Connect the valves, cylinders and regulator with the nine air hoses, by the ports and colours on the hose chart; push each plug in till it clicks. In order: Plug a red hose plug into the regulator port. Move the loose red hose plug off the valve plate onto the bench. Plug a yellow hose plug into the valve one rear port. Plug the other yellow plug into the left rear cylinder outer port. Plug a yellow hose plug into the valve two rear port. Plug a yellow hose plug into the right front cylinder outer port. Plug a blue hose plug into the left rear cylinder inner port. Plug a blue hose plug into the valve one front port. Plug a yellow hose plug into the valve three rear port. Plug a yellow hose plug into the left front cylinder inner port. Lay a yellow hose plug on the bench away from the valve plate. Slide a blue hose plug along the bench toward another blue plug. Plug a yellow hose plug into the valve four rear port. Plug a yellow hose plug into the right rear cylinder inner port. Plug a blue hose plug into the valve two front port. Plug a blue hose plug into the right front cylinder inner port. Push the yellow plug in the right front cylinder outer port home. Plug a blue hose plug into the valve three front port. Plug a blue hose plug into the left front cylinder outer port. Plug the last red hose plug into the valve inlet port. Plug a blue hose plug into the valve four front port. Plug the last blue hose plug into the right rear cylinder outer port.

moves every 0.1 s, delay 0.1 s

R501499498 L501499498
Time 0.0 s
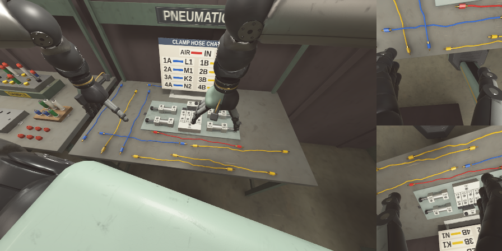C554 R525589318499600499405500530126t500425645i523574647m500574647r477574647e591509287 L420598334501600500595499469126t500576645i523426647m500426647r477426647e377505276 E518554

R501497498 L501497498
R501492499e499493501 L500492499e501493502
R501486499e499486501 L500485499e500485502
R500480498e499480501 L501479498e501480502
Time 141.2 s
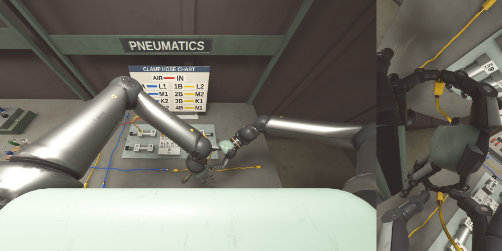C557 R527657294425547454436461566030t500475645i523602629m500523646r477538647e628574286 L516671290513599511435500576000t500510628i523422645m500494630r477422645e454567320 E500557

hold
R496507500492503491500
R492514501483506482500
R489516502479508479500
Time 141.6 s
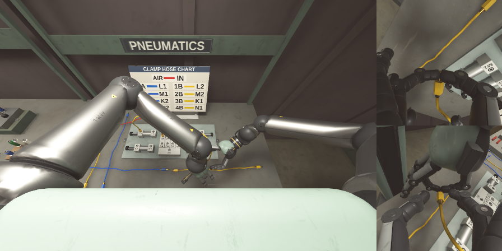C557 R527658294426548453435468569030t500475645i523602629m500523646r477538647e627575287 L516671290513599511435500576000t500510628i523422645m500494630r477422645e454567320 E500557

R489516502480508478500
R490516502481508478500
R491515501483508479500e476507520
R494509500490505487500
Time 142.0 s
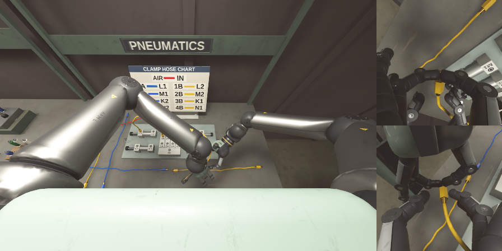C557 R523666295437555445440512579030t500475645i523602629m500523646r477538647e617580295 L516671290513599511435500576000t500510628i523422645m500494630r477422645e454567320 E500557

hold
R499499499500501499500
hold
hold
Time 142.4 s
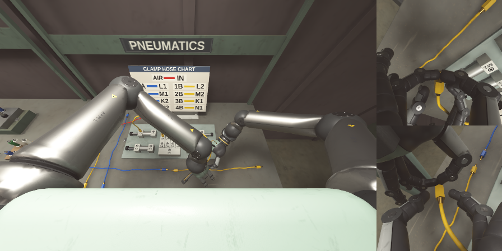C557 R522668295441557443447526581030t500475645i523602629m500523646r477538647e614580298 L517671289513599511435500576000t500510628i523422645m500494630r477422645e454567320 E500557

hold
Rt500502500m500498500r500542496
Rt500506500m500494500r500564482
Rt500509500m500491500
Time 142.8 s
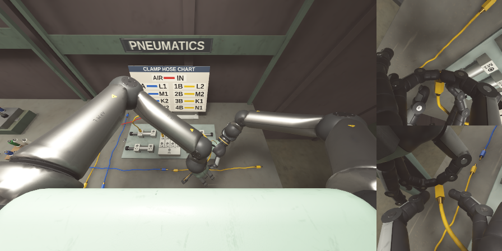C557 R522668295441557443447526581029t500476645i523602629m500523646r477547649e614580298 L517671289513599511435500576000t500510628i523422645m500494630r477422645e454567320 E500557

Rt500508500
Rt500507498i500499501m500490497r500508494
Rt500517492i500494505m500474487r500497503
Rt500526486m500461475r500494505
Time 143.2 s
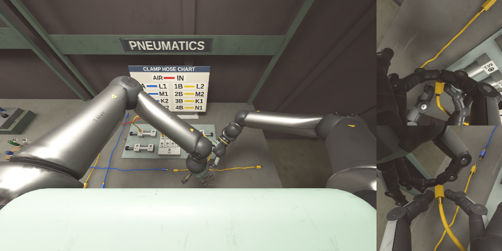C557 R522668295441557443447525581013t500484644i523602629m500515646r477601630e614580298 L517671289513599511435500576000t500510628i523422645m500494630r477422645e454567320 E500557

Rt500529483i500494505m500458470r500494505
Rt500529483i500494505r500494505
Ri500493505m500458470r500493505
R500499499i500493505
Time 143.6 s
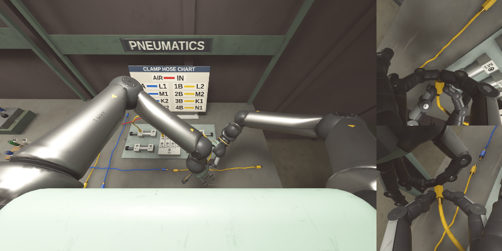C557 R522668295441557443447525581008t500487643i523596635m500512645r477595635e614580298 L517671289513599511435500576000t500510628i523422645m500494630r477422645e454567320 E500557

Ri500494504r500495503
Ri500494503r500495503
Rr500495503 Lt500489493m500518487
Rt500528484i500496502r500495503 Lt500498499m500504498
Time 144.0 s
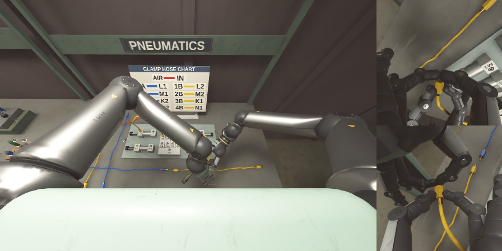C557 R522668295441557443447525581007t500487643i523587641m500512645r477588640e614580298 L517671290513599511435500576000t500510628i523422645m500494630r477422645e454567320 E500557

Ri500494503r500496502 Lt500501500m500500501
Lm500499500
Lt500501500
Ri500497501r500497501 L499500499t500502500m500499500
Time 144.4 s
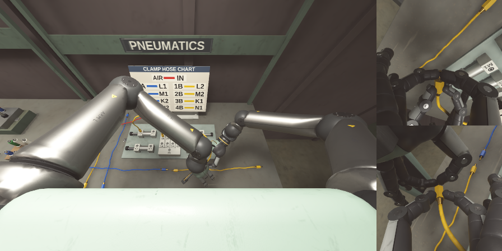C557 R522668295441557443447525581007t500487643i523581644m500512645r477583643e614580298 L517671289513599511435500576000t500511628i523422645m500493631r477422645e454567320 E500557

Lt500505500m500496500
Lt500507500i500489494m500491499r500489494
Rr500497501 Li500483491m500490499r500486492
Lt500503501m500494500r500486492
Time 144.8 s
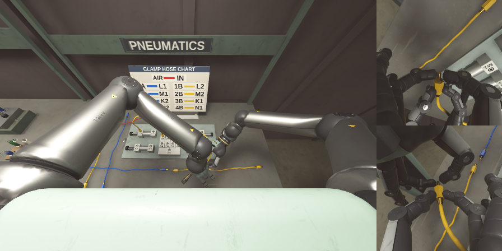C557 R522668295441557443447526581007t500487643i523578645m500512645r477580644e614580298 L517671289513599511435500576010t500515628i523417642m500487630r477417642e454567320 E500557

Li500488491m500499501r500488492
Li500492493r500490493
Li500493494r500492493
Li500495496r500495496
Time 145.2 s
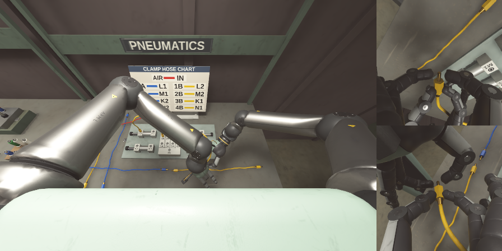C557 R522668295441557443447526581007t500487643i523578645m500512645r477578645e614580298 L517671289513599511435500576015t500517629i523400631m500484631r477401632e454567320 E500557

L497499497r500497497
L491498493
R500498499502499500500 L483497491e491496502
R503495498508497501500 L477497492499500501500
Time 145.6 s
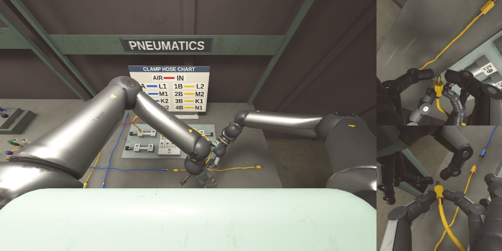C557 R522668295441557443447525581007t500487643i523578645m500512645r477578645e614580298 L514670288513599511435500576015t500517629i523398629m500484631r477398629e453567320 E500557

R505492496515495503500 L471497495497500503500
R504490492523492504500 L461497497495500506500
R501489489528489503500 L454496500494500507500
R500490493530487502500 L451496502494500507500
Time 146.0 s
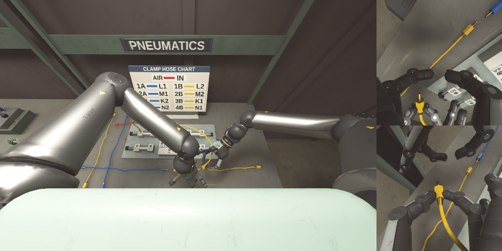C557 R524665293443568454438501578007t500487643i523578645m500512645r477577645e620576294 L500669286507600506435500576015t500517629i523398629m500484631r477398629e445565321 E500557

R500492500529487501500e511486494 L459496501495500506500e471487499
R502493508528486500500 L477498501497500504500
R503494512528485498500
R504496513527484496500
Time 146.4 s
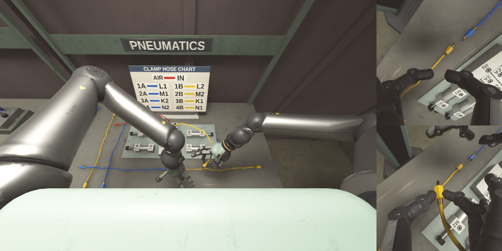C557 R526662295450583476424470557007t500487643i523578645m500512645r477577645e626570291 L487668287500600500435500576015t500517629i523398629m500484631r477398629e434560321 E500557

R504495513527483495500
R503495513527482494500
R502495513526483492500e495494508
R501495513525483490500e490494513
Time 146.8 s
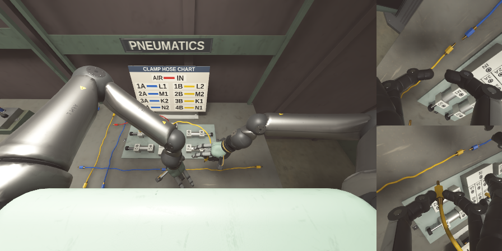C557 R527660302459591500411460521007t500487643i523578645m500512645r477577645e626568291 L487668287500600500435500576015t500517629i523398629m500484631r477398629e433560321 E500557

R501496513524482488500
R502496513522482487500
R502498514521483486500
R500504518520483485500
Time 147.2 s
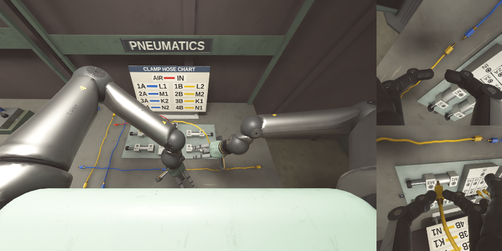C557 R529659309472593523404476484007t500487643i523578645m500512645r477577645e621567297 L487668287500600500435500576015t500517629i523398629m500484631r477398629e433560321 E500557

R497513521516486487500
R493524523509493493500e483513510
R491532523503498498500e488514505
R491534524e489517502
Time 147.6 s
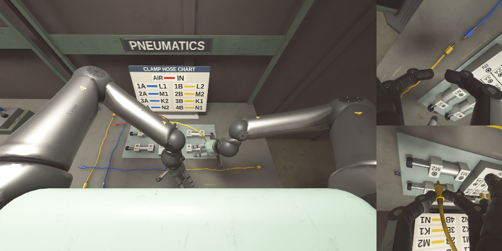C557 R527667319481591537406495465007t500487643i523578645m500512645r477577645e612570304 L487668287500600500435500576015t500517629i523398629m500484631r477398629e434560321 E500557

R492531522e489516502
R493526517
R494518511
R496507505
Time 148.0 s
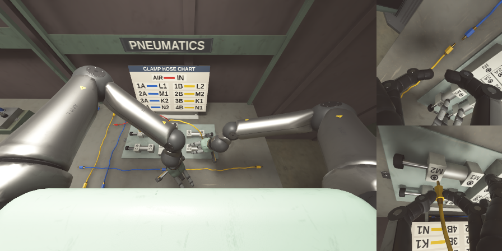C557 R524679327481591537407495465007t500487643i523578645m500512645r477577645e607576305 L487668287500600500435500576015t500517629i523398629m500484631r477398629e433560321 E500557

hold
hold
hold
hold
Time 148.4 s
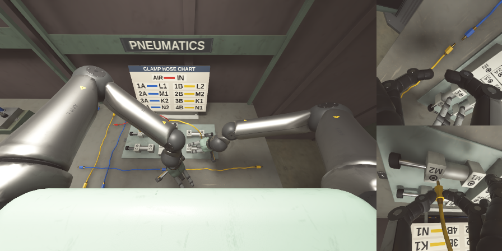C557 R524681328481591537407495465007t500487643i523578645m500512645r477577645e606578305 L487668287500600500435500576015t500517629i523398629m500484631r477398629e433560321 E500557

hold
R500499499
hold
R500499499
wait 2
R503502501499500500500
R506504502498500500500
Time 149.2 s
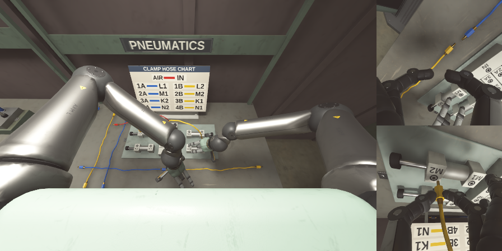C557 R524681328481591537407495465007t500487643i523578645m500512645r477577645e607578305 L487668287500600500435500576015t500517629i523398629m500484631r477398629e433560321 E500557

R505504501
R501503500
R499503499
R499503499
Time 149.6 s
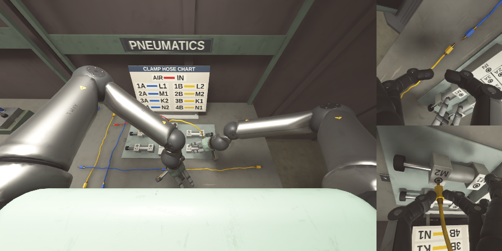C557 R526683329481592535407494465007t500487643i523578645m500512645r477577645e608578304 L487668287500600500435500576015t500517629i523398629m500484631r477398629e433560321 E500557

R499504499
R500505499
hold
R500502499
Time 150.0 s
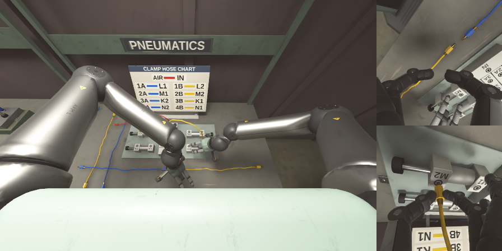C557 R526684329481591535407494465007t500487643i523578645m500512645r477577645e608579304 L487668287500600500435500576015t500517629i523398629m500484631r477398629e434560321 E500557

hold
hold
R500505499
R500508498
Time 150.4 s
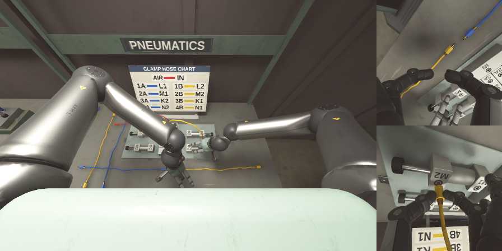C557 R526684330481591535407494465007t500487643i523578645m500512645r477577645e608579304 L487668287500600500435500576015t500517629i523398629m500484631r477398629e433560321 E500557

R500510497
R501510497
R501512497
R501514497
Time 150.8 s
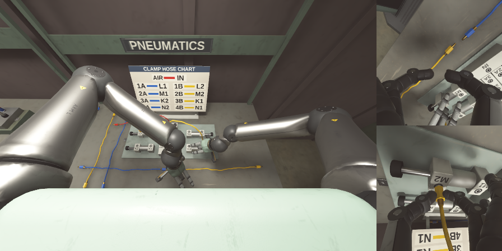C557 R526686329480591536407494465007t500488643i523578645m500513645r477577645e607580304 L487668287500600500435500576015t500517629i523398629m500484631r477398629e433560322 E500557

hold
hold
hold
hold
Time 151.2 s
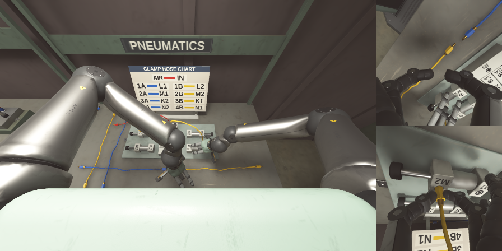C557 R526687330480591536407494465007t500488642i523578645m500513645r477577645e607581304 L487668287500600500435500576015t500517629i523398629m500484631r477398629e433560322 E500557

R500506498t500518491m500469483e496500503
R500503499t500505498m500492497
R500503499t500499500m500499500
R500502499m500499500
